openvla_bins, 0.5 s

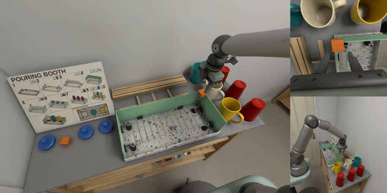R 288 -47 683, 1 62 78, 29 75 -60, 47. Base. Camera 682, -1 -62 -78

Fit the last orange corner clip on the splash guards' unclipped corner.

128 128 128 128 128 128 109 128 128 163
